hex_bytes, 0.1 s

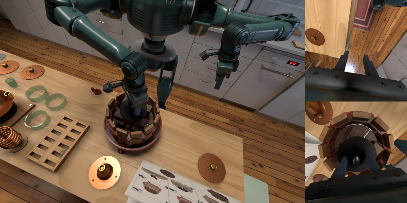R -24 476 321, -1 100 -1, -50 0 87, 52. L 331 413 435, 18 98 -7, 34 0 94, 42. Base. Camera 653, 9 80 60, 99 -11 0

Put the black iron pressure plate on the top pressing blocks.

80881A7707FA7FF81B8778008008008008008009D6800800800
